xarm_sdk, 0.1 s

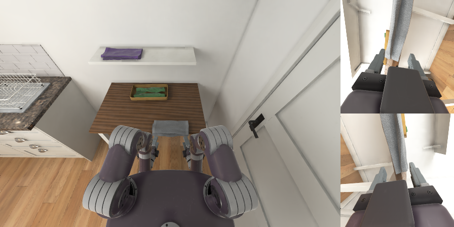R 417 -109 3, 97 22 -13, 13 0 99, 65. L 418 102 4, 96 -23 -14, -15 0 -99, 65. Base. Head 0 52. Camera 17 0 845, 61 0 -79, 0 -100 0
right.set_servo_cartesian([416.9, -108.8, 2.9, 97.2, -1.7, 102.5])
right.set_gripper_position(583)
left.set_servo_cartesian([417.5, 102.2, 4.3, -98.2, -2.0, -103.1])
left.set_gripper_position(589)
base.move(0.0, 0.0, 0.0)
head.move(0.0, 52.1)

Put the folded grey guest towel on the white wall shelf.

right.set_servo_cartesian([421.2, -108.9, 3.5, 97.3, -1.7, 102.5])
left.set_servo_cartesian([420.9, 102.2, 4.4, -98.3, -2.1, -103.1])
base.move(-0.2, 0.0, 0.0)
